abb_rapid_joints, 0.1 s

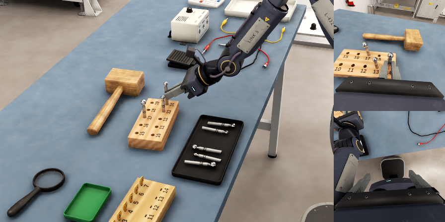R joints -32 29 20 83 -22 86 56, 374 38 291, 0 0 -100, 0 -100 0, 110. L joints -32 53 -41 105 16 -22 4, 637 213 77, 81 16 -57, 20 -98 0, 9. Torso joints 526. Camera 60 1336 872, 38 -73 -56, -90 -44 -5
T_ROB_R: MoveAbsJ [-32.0,29.1,20.5,82.9,-22.2,86.4,56.2], vmax, fine, tool0;
T_ROB_R: g_MoveTo 110.0;
T_ROB_L: MoveAbsJ [-31.9,53.4,-40.6,104.8,15.5,-22.5,4.0], vmax, fine, tool0;
T_ROB_L: g_MoveTo 9.0;
Set_torso [526.4];

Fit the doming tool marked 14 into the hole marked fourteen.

T_ROB_L: MoveAbsJ [-31.8,53.6,-40.7,104.6,15.6,-21.8,4.0], vmax, fine, tool0;
T_ROB_L: g_MoveTo 0.0;
